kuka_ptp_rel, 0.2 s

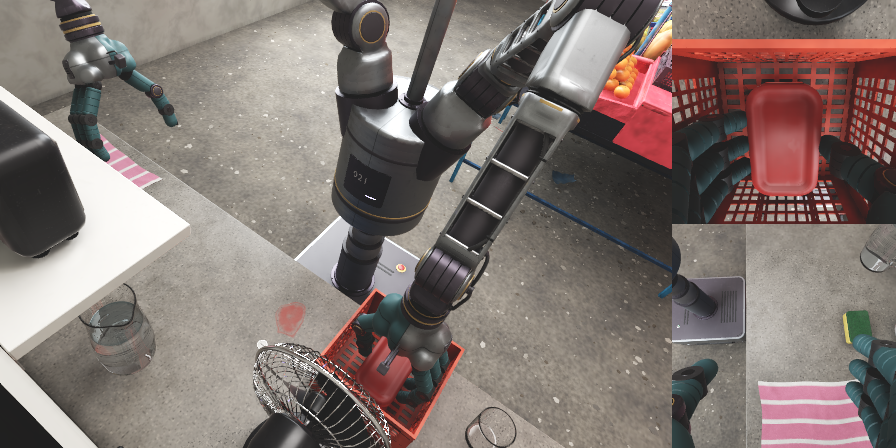R joints 28 30 -11 89 14 65 -41, 603 -478 235, 3 47 -88, 100 -5 0, 184, tips 0 -108 232, 37 105 235, 0 105 235, -37 105 235. L joints 4 38 -15 108 -20 29 90, 628 360 84, 2 0 -100, -2 -100 0, 91, tips 0 61 231, 37 -59 234, 0 -58 234, -37 -58 234. Torso joints 231. Camera 1099 378 969, -61 -29 -74, -57 81 15

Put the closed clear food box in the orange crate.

L: PTP_REL {A1 0.18, A2 0.60, A3 -0.07, A4 -0.13, A5 0.05, A6 -0.51, A7 -0.08}
L: GRIP(76.0)
